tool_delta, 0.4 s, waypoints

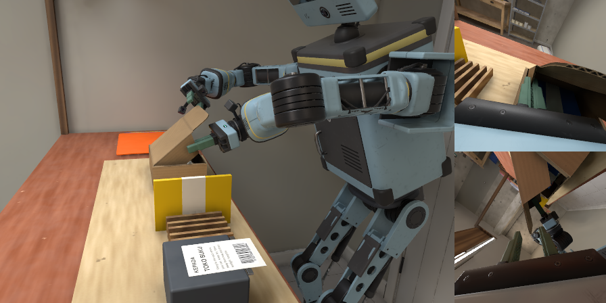R -101 183 1095, 7 17 -98, 62 76 18, 35. L -90 261 876, -91 31 -29, -33 -9 94, 2. Base. Camera 385, 1 29 96, 100 -3 0

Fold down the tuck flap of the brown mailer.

R499498537501500500500 L499499501501499500499 B500500500
